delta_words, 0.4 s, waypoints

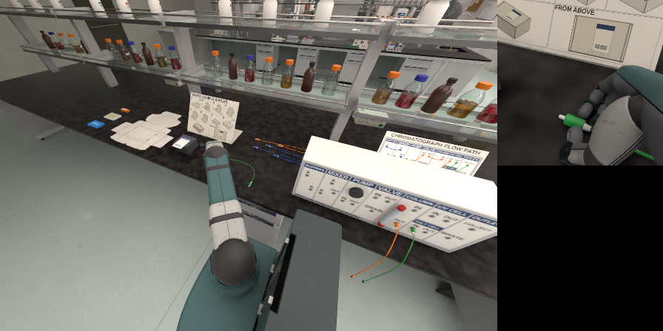R -270 788 899, -55 80 25, 42 0 91, 6, tips 18 32 106, 18 62 107, 7 43 74. Base. Head -66 46. Camera 1595, 0 72 70, 100 0 0

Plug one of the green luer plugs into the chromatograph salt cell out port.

R down 5 tipaway 0 close 6t499504500i500493500m500500499 B500500500 E501500
